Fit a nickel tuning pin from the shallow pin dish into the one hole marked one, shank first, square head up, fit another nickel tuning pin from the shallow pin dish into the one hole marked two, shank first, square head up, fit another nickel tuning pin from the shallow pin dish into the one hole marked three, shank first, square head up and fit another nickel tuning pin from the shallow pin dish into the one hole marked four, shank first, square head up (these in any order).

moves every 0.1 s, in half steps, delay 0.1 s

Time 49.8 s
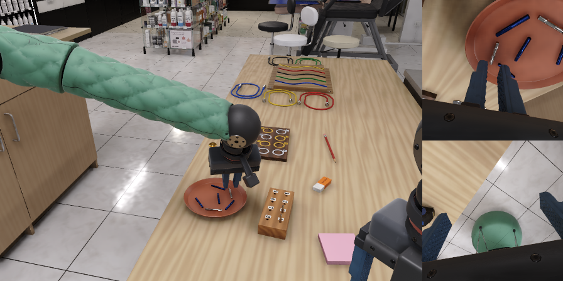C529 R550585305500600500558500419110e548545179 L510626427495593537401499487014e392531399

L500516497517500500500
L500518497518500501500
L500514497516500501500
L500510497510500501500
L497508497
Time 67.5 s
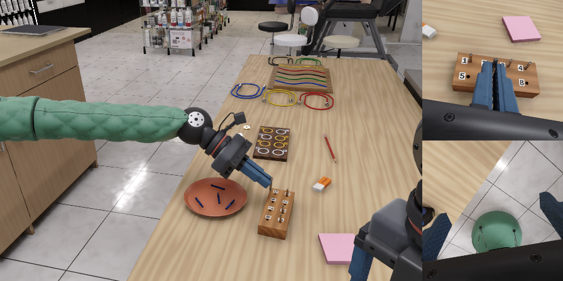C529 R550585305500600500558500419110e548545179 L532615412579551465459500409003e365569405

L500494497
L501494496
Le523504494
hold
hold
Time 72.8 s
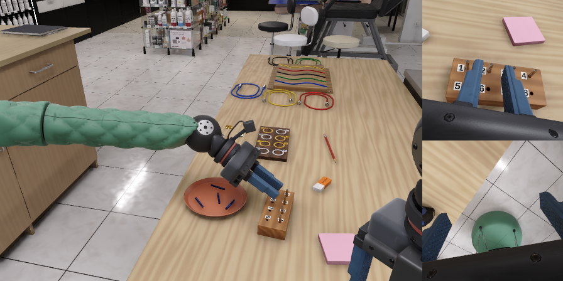C529 R550585305500600500558500419110e548545179 L535616411579551465459500409046e368569405

L469452511500500500540
L472462511500500500540e492490503
L476468507500502500525e496490501
L486480503
hold
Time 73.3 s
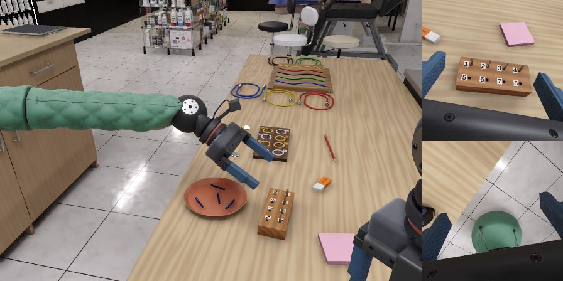C529 R550585305500600500558500419110e548545179 L529607414579550464459500409110e361564407

hold
hold
hold
hold
hold
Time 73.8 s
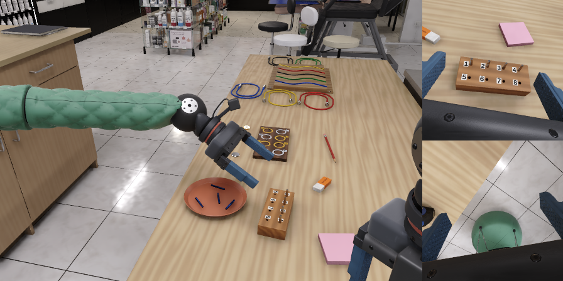C529 R550585306500600500558500419110e548545179 L529607414579550464459500409110e361564407

L500496497
hold
hold
hold
hold
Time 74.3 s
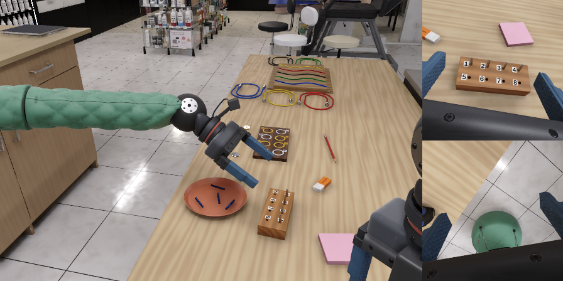C529 R550585305500600500558500419110e548545179 L529607414579550464459500409110e361564407

done
